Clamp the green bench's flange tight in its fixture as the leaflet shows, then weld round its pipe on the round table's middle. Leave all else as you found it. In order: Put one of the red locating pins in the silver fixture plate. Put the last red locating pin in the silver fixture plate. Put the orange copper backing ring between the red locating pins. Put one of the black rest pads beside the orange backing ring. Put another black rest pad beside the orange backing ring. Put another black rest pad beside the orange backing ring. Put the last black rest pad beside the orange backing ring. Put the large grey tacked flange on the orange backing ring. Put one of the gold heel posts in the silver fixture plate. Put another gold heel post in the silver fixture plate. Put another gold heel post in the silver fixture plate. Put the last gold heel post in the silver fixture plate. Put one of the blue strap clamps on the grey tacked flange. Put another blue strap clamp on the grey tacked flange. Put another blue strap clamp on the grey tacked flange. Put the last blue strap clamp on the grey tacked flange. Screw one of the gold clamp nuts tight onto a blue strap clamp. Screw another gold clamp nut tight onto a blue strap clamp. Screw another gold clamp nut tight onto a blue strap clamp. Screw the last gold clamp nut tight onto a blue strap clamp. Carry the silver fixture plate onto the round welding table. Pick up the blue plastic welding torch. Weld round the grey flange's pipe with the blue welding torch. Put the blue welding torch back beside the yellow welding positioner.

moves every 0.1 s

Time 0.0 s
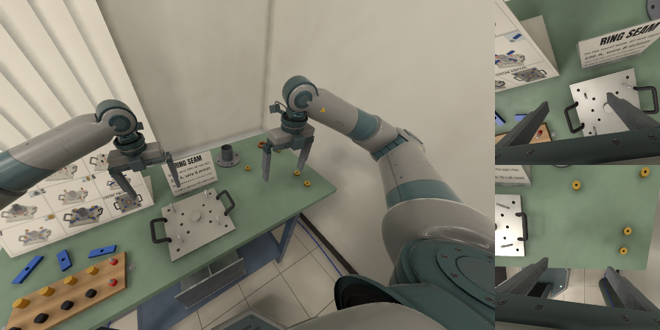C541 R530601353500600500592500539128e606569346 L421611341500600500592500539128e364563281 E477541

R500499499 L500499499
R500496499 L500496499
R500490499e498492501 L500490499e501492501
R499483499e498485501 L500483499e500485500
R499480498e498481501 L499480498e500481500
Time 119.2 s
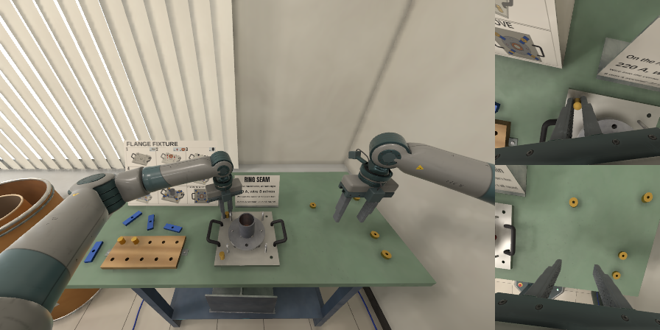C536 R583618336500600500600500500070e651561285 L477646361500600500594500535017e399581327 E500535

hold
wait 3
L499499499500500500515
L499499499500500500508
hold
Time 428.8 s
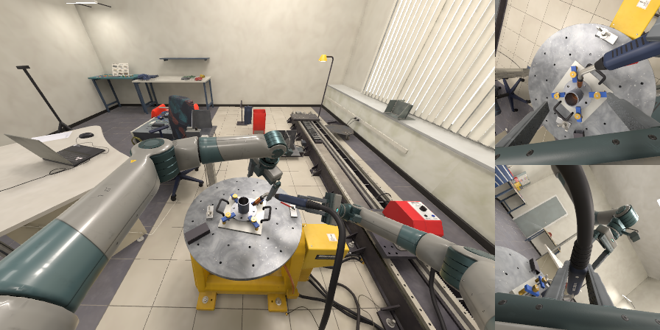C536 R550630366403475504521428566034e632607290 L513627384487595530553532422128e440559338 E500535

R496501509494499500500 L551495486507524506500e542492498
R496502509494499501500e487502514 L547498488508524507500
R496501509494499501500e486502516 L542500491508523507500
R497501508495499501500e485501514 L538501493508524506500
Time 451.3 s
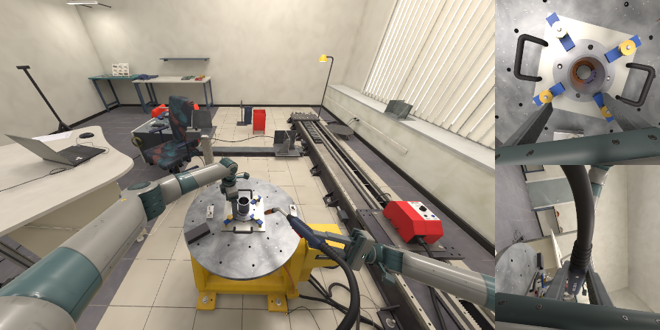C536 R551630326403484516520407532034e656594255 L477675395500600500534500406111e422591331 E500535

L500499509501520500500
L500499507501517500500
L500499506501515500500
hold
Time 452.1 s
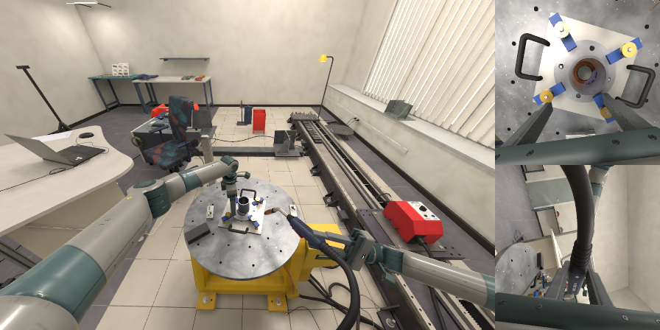C536 R551630326403484516520407532034e656594255 L477674398500600500523500403111e426590331 E500535

L499477499
L499465499500497500500
L499457499500498499500
L498458499
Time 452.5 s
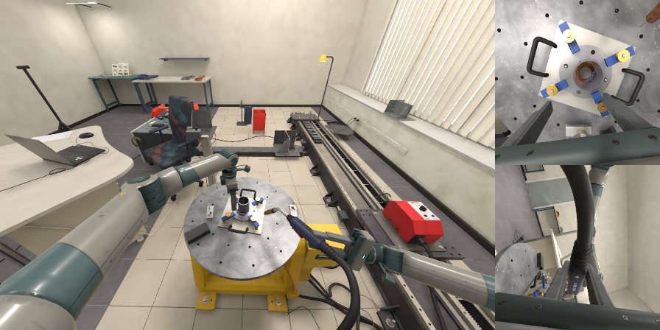C536 R551630326403484516520407532034e656594255 L477664399500600500527500404111e424586332 E500535

L498467498
L499479498500499500500
L499489498
hold
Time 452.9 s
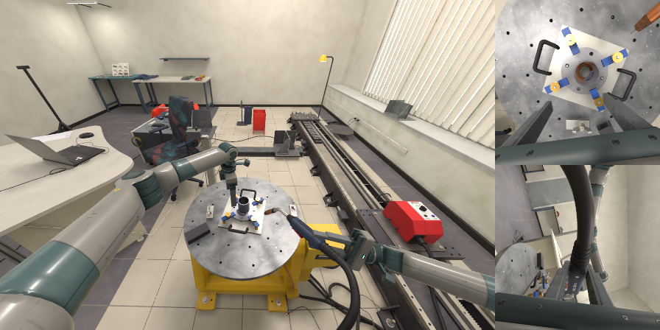C536 R551630326403484516520407532034e656594255 L477657398500600500528500404111e422582333 E500535

hold
hold
L494495496503502499500e490497500
R498497498 L489492492506503499500e474496496
R496497497500501501500 L482487485510505498500
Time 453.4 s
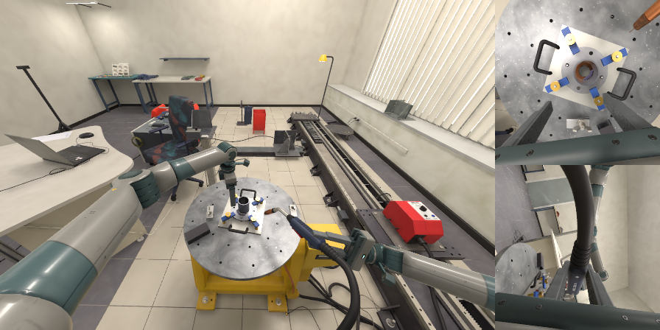C536 R551630326403484516520407532034e656594255 L476656398500600503527502404111e418582333 E500535

R493498495 L480484477514507497504
R489499492501502500500 L481484466517508497500
R485501490502502499500 L485485456520510496506
R480502488503503498500 L493487449521510496500
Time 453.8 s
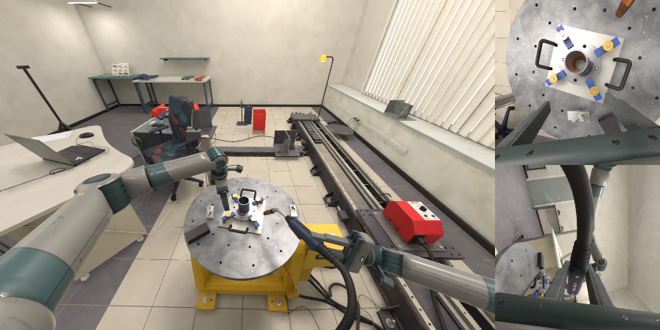C536 R549631324403485518519406529034e656594254 L471651389504598520519519404121e398581327 E500535

R475504487504503497500 L499489444522511496504
R470505487505503496500 L507492442522511496500
R466506489505504495500 L512495442522511496503
R463507490505504494500 L518497443522511496500
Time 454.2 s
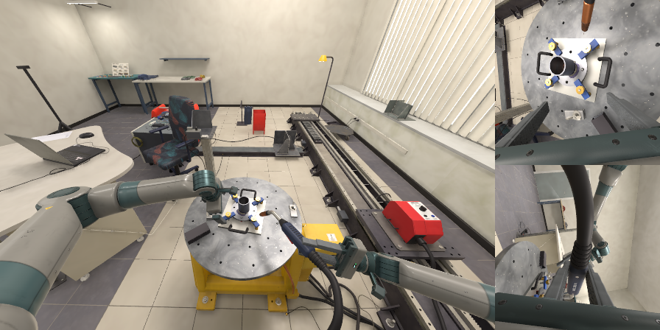C536 R541633321403490521515404523034e656596253 L472649372511590543509542410128e383586318 E500535

R461508492505505494500 L521498446522511495500
R460509494505505494500 L525498449522512495500
R460511496505505493500 L527498452522512496500
R461511499505505493500 L529498456522511496500e506536486
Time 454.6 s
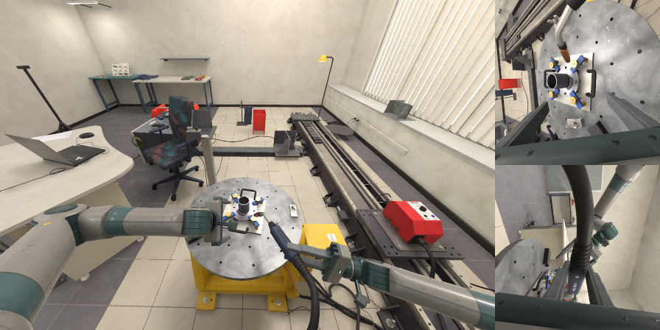C536 R529637319403497526507402516034e653602254 L479649356521576562501563422128e380596311 E500535

R463512501504505493500 L530498461523511496500
R465512504503505493500 L530498466523511495500
R468512506503504494500 L531498470523511495500
R471512507502504494500 L531497475523511495500
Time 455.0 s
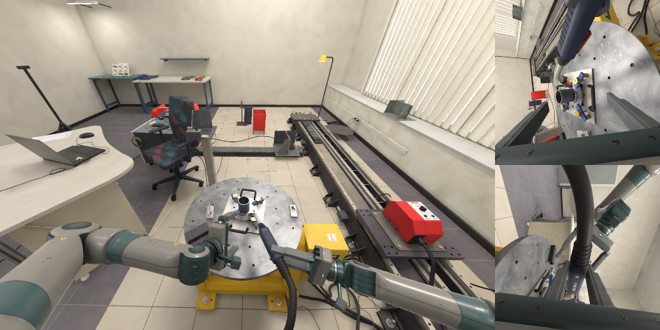C536 R517642320405505531498401511034e648609256 L489648345533557575496580440128e383608306 E500535

R475512508502503495500 L530496480523511496500
R479512509501503496500 L528495485523511496500e508524486
R483511509501503497500 L527495488524511496500e506520488
R488511509 L526494492523511496500
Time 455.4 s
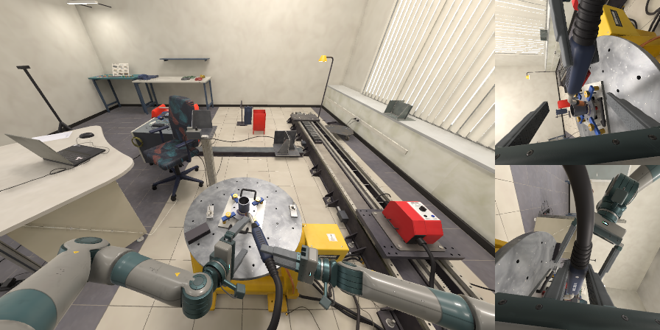C536 R510646323406511534492401509034e644615261 L498647340544536582494593463128e386617301 E500535

R493509509 L525495495522511496500
R496508508 L526495500518509497500
R497506507 L526497503513507498500
R498504505 L524497507508504498500
